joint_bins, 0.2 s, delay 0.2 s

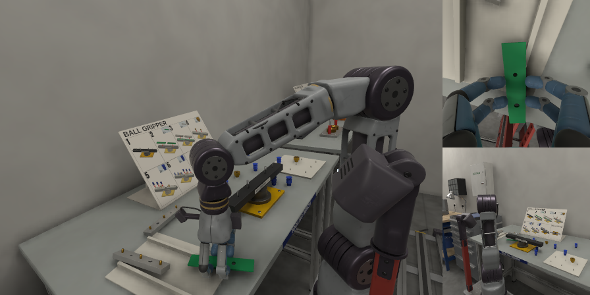R joints -51 -7 117 0 69 117, 532 279 14, 1 0 -100, 42 -91 0, 28, tips 18 -23 129, 18 21 129, -18 22 129, -18 -22 130. Torso joints 113. Base. Camera 254 590 424, 59 -75 -30, -80 -60 -8

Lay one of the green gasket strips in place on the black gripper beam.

128 128 128 128 128 130 23 128 128 128 128 128 128 128 128 128 128 128 128 128 128 128 128
